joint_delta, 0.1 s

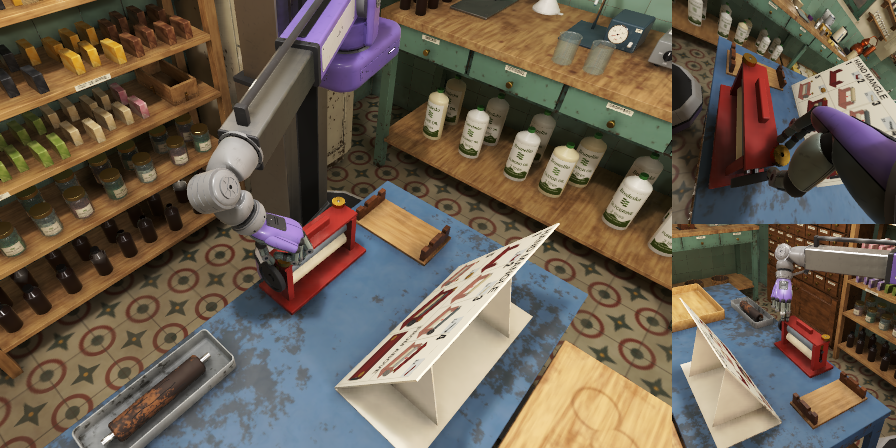R joints 75 85 268 31 -101 -116, 305 -644 146, -3 -4 -100, 74 67 -4, 37, tips 15 21 122, 24 73 123, 6 73 123, -9 32 78, -18 32 70. Torso joints 693. Base. Camera 689 -1092 852, -35 60 -72, 85 53 2

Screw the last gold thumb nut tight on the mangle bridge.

R478502532431396310499t500500500i500499500r500500499l500500500 B500500500
